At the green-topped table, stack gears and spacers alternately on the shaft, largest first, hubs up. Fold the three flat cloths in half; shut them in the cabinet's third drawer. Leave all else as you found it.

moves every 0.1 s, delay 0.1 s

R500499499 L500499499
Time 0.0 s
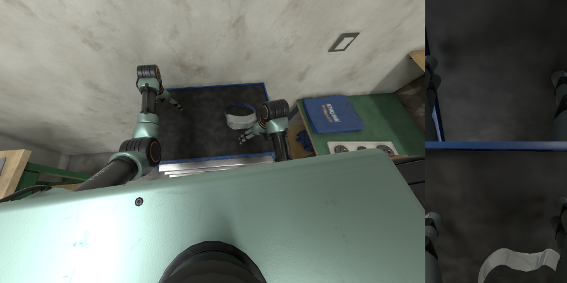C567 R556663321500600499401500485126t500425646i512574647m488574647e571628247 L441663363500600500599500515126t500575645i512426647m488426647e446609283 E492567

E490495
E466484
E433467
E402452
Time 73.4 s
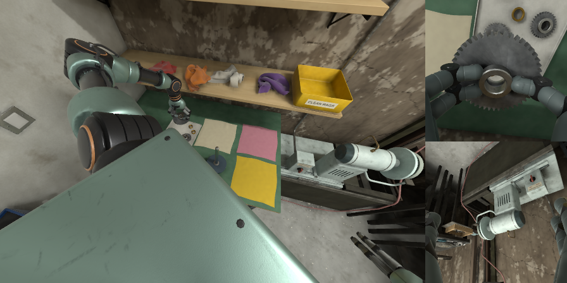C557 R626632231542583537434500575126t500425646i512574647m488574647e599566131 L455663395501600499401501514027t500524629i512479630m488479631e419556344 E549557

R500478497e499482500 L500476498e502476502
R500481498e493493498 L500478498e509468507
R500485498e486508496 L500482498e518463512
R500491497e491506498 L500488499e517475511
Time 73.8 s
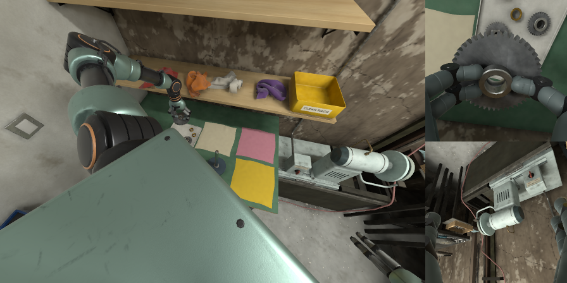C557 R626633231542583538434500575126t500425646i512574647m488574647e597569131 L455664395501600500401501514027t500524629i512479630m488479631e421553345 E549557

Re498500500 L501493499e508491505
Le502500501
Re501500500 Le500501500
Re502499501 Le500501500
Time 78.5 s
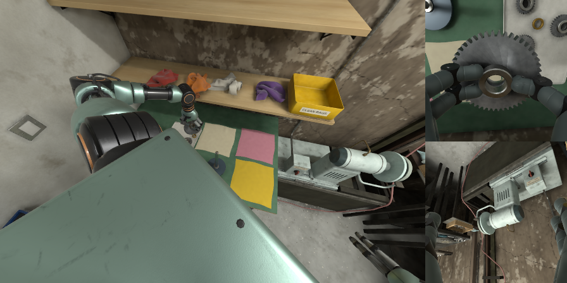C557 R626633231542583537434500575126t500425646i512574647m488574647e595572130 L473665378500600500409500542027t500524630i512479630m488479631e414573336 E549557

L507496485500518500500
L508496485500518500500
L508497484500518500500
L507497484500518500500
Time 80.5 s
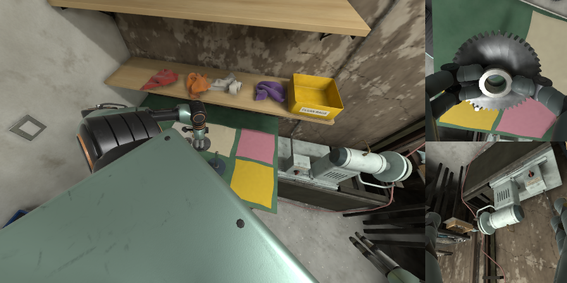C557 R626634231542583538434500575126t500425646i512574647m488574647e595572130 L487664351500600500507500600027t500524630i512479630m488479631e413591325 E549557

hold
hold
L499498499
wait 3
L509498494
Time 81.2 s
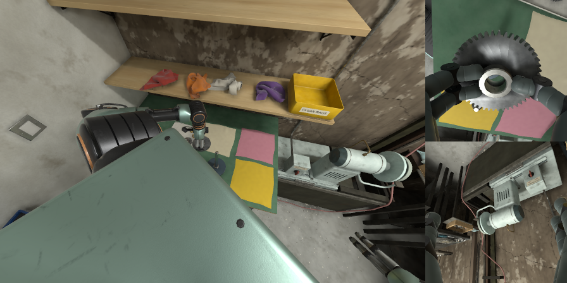C557 R626634231542583538434500575126t500425646i512574647m488574647e595572130 L487665351500600500507500600027t500524630i512479631m488479631e413591325 E549557

L519499490500500501500
L524499488
L525499488
L524499488
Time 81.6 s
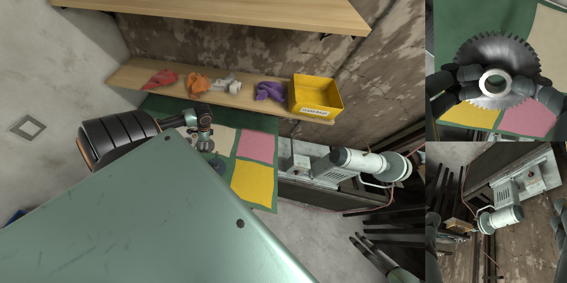C557 R626633231542583537434500575126t500425646i512574647m488574647e595572130 L494665348500600499507501600027t500524630i512479631m488479631e422607316 E549557

L523499488
R499499499 L522499489
L521499490
L513498493500500501500
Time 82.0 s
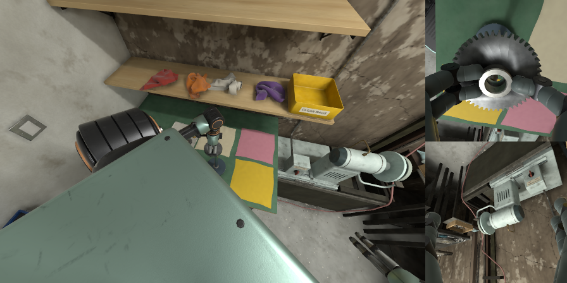C557 R626634231542583538434500575126t500425646i512574647m488574647e595572131 L504666344499600499507501600027t500524630i512479631m488479631e436622305 E549557

L504497497
hold
hold
hold
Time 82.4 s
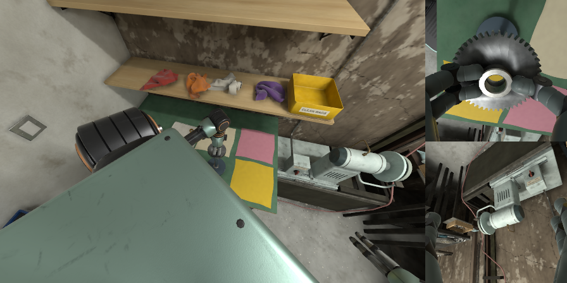C557 R626634231542583538434500575126t500425646i512574647m488574647e594572131 L507666342498600499507501600027t500524630i512479631m488479631e443625301 E549557

hold
L499497499
hold
hold
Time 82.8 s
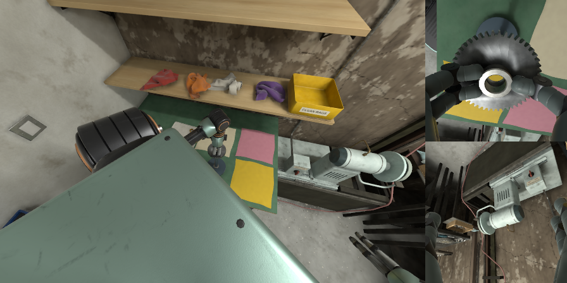C557 R626634231542583538434500575126t500425646i512574647m488574647e595572131 L508667342498600499507501600027t500524630i512479631m488479631e443625301 E549557

L498497500
hold
hold
L499501499501500499500
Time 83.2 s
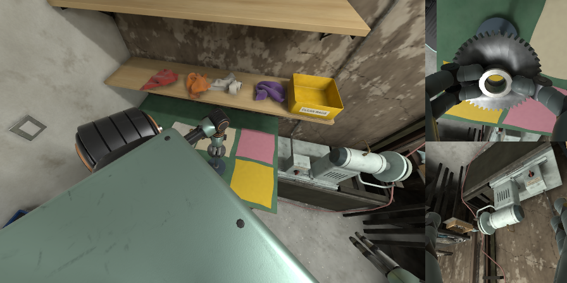C557 R626634231542583538434500575126t500425646i512574647m488574647e595572131 L507667342498600499507501600027t500524630i512479631m488479631e442625301 E549557

L500504499
L500504499
L499503499
L499504499
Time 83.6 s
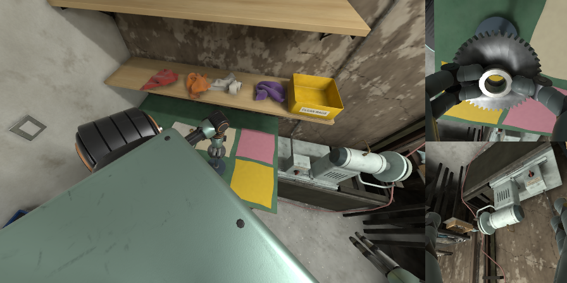C557 R626634231542583538434500575126t500425646i512574647m488574647e595572131 L507669342499600500507500600027t500524630i512479631m488479631e442625300 E549557

L499504499
L499501499
hold
L500497499500500499500
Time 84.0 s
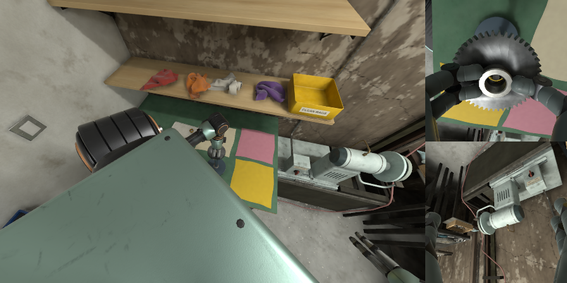C557 R626634231542583538434500575126t500425646i512574647m488574647e595572131 L507672342499600500507500600027t500524630i512479631m488479631e442626298 E549557

hold
hold
L499500500
L499503500
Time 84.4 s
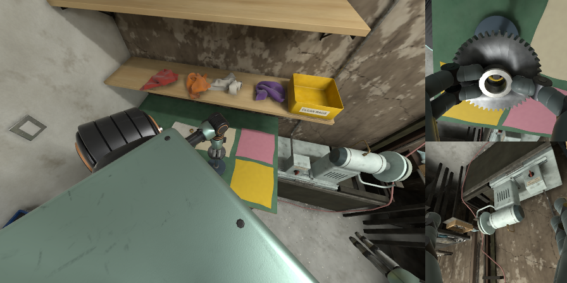C557 R626634231542583538434500575126t500425646i512574647m488574647e595572131 L507672342500600500507500600027t500524630i512479631m488479631e442626299 E549557

L499504499
L499503499
L499503499
L499504499500500501500
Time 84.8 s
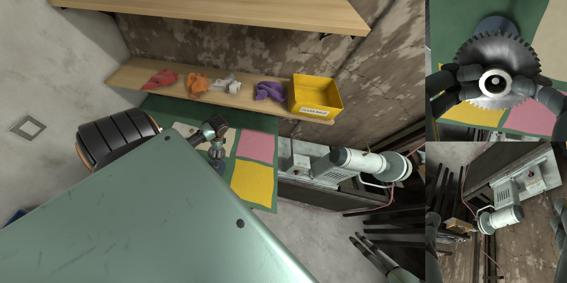C557 R626634231542583538434500575126t500425646i512574647m488574647e595572131 L507674342500600500507500600027t500524630i512479631m488479631e442626298 E549557

L499506499
L499508500
L499509499
L499508499
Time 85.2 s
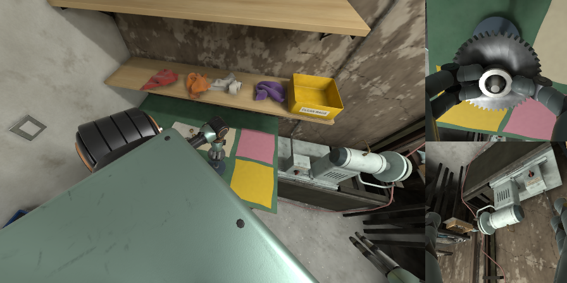C557 R626634231542583538434500575126t500425646i512574647m488574647e595572131 L507678342499600500507500600027t500524630i512479631m488479631e444627296 E549557

L498508499
L498509499
L499509500
L499509500
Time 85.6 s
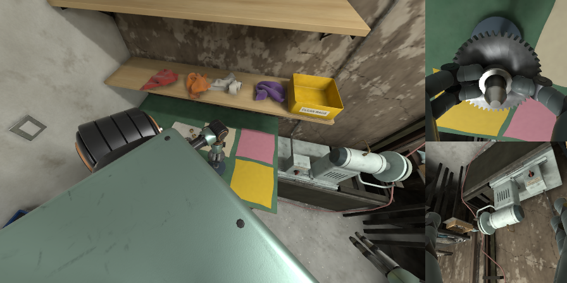C557 R626634231542583538434500575126t500425646i512574647m488574647e595572131 L507683342499600500507500600027t500524630i512479631m488479631e445628294 E549557

L499509499
L499509499
L499508500
L499507499
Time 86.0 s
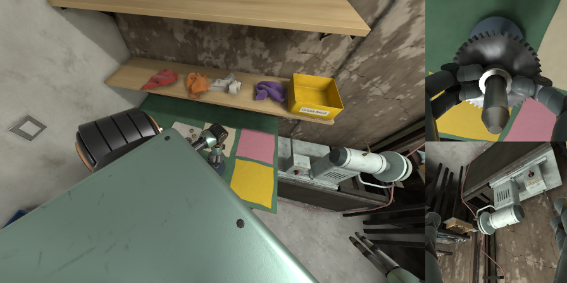C557 R626634231542583538434500575126t500425646i512574647m488574647e595572131 L507689342499600500507500600027t500524630i512479631m488479631e446628293 E549557

L499504499
hold
hold
hold
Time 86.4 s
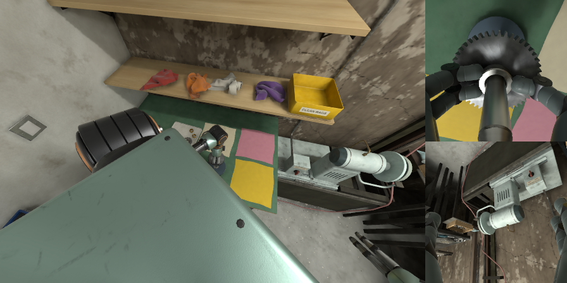C557 R626634231542583538434500575126t500425646i512574647m488574647e595572131 L507692342499600500507500600027t500524630i512479631m488479631e447628292 E549557

hold
L499499500t500489495i500509496m500511494
Lt500496498i500503499m500504498
Lt500501500i500499500m500499500
L499497499t500502500i500498500m500498500
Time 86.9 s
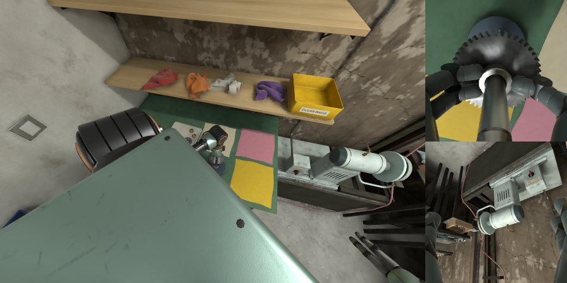C557 R626634231542583538434500575126t500425646i512574647m488574647e595572131 L507692342499600500507500600028t500524630i512479631m488478631e447628292 E549557

Lt500504500i500495500m500496500
Lt500507500i500492500m500493500
Lt500505500m500494500
hold
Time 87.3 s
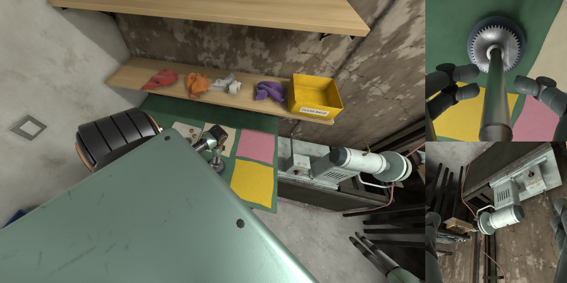C557 R626634231542583538434500575126t500425646i512574647m488574647e595573131 L507692343499600500507500600037t500528630i512474631m488474631e447628292 E549557

hold
hold
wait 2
L485498501500501499500t500499500i500501500m500501500
L471497501500502499500
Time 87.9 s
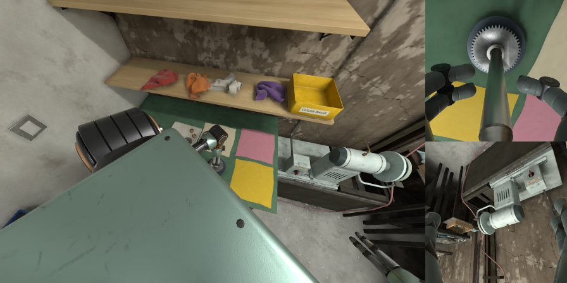C557 R626634231542583538434500575126t500425646i512574647m488574647e595573131 L507692343499600500507500600042t500530630i512471631m488471631e447628292 E549557

L466496501500502499500
L466498502500503499500
L463506502500504499500
L461513501500506499500
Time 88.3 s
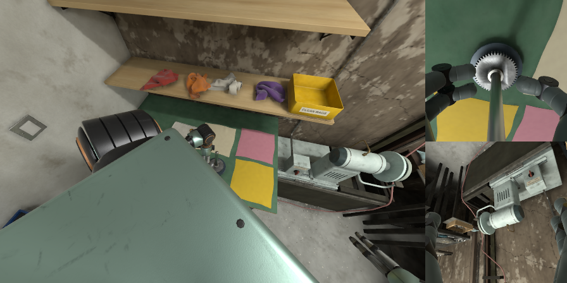C557 R626634231542582538434500575126t500425646i512574647m488574647e595572131 L492691343500600500511500599040t500529630i512472631m488472631e431621297 E549557

L460516501500507500500
L459517501500507500500
L458517501500507500500
L459517501500507500500
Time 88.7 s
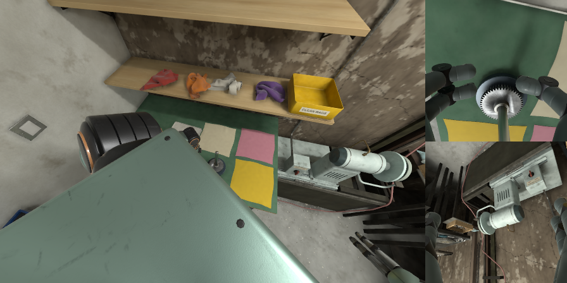C557 R626634231542583538434500575126t500425646i512574647m488574647e595573131 L475699344500600500521500598040t500529630i512472631m488472631e416611301 E549557

L458517501500507500500
L460517501500507500500
L468517501500506500500
L476518501500505500500
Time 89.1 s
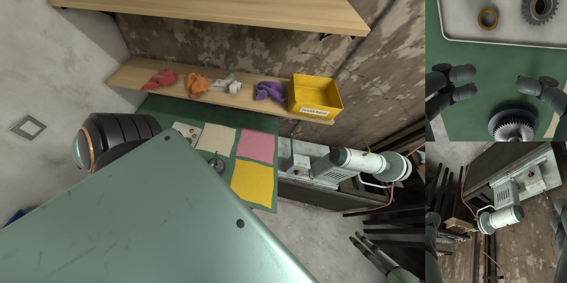C557 R626634231542582538434500575126t500425646i512574647m488574647e595573131 L457706344500600500532500595040t500529630i512472631m488472631e409602303 E549557

L480519500500504500500
L481518500501504500500
L481519501501504500500
L482517501500503500500
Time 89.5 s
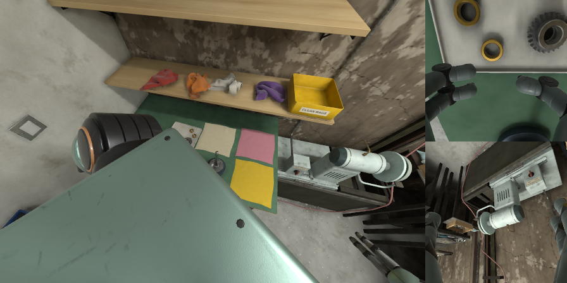C557 R626634231542583538434500575126t500425646i512574647m488574647e595573131 L448715345500600500538500592040t500529630i512472631m488472631e409603301 E549557

L489510500
hold
hold
L499499500
L499499500
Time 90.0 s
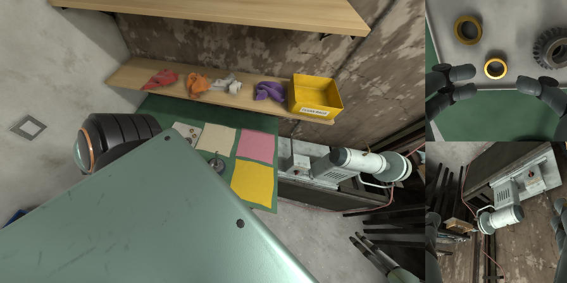C557 R626634231542583538434500575126t500425646i512574647m488574647e595573131 L445719345500600500540500592040t500529630i512472631m488472631e410605300 E549557

L499500500
L500506499
L500511499
L500513499
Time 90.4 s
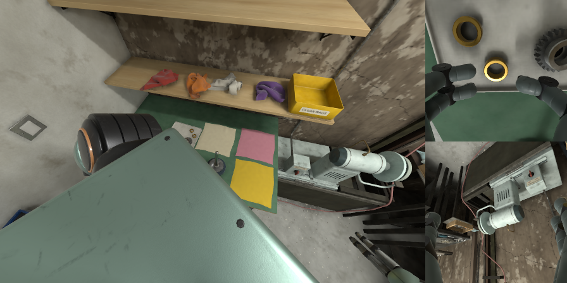C557 R626634231542583538434500575126t500425646i512574647m488574647e595573131 L444721345500600500540500592040t500529630i512472631m488472631e411606300 E549557

L500513499
L500511500
L500508500
L500507500
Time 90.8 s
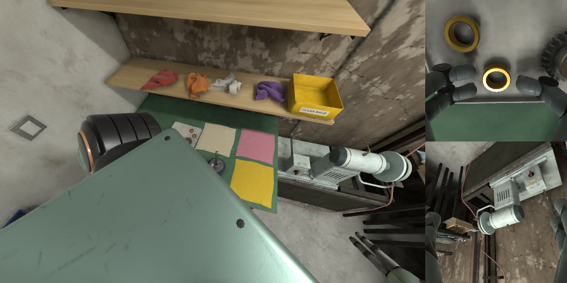C557 R626634231542583538434500575126t500425646i512574647m488574647e595573131 L444726345500600500540500592040t500529630i512472631m488472631e415610298 E549557

L500507499
L500504499
hold
hold
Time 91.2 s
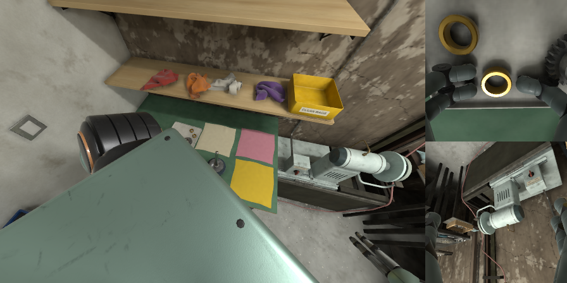C557 R626634231542582538434500575126t500425646i512574647m488574647e595573131 L445728345500600500540500592040t500529630i512472630m488472630e417612298 E549557

hold
Lt500495500i500505500m500505500
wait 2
Lt500497500i500504500m500504500
Li500504500m500504500
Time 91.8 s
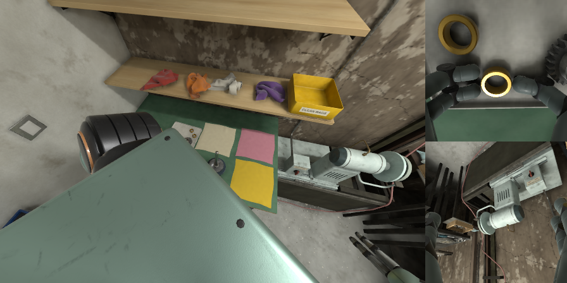C557 R626634231542583538434500575126t500425646i512574647m488574647e595573131 L445728345500600500540500592031t500525629i512476630m488477630e417612298 E549557

Li500504501m500504501
Lt500497501i500504501m500504501
Lt500502501i500504501m500499501
Lt500500499i500501500m500501500
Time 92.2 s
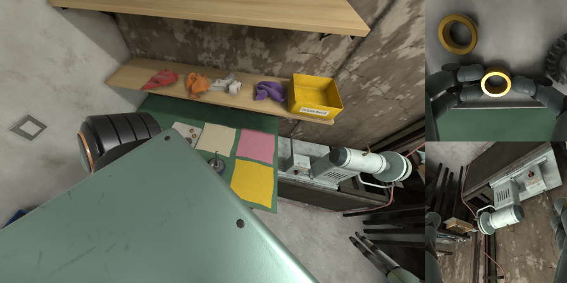C557 R626634231542583538434500575126t500425646i512574647m488574647e595573131 L445728345500600500540500592026t500524629i512480630m488480630e417612298 E549557

Lt500498499i500501499m500502499
Lt500495498i500502499m500503499
Lt500494498i500503499m500504499
hold
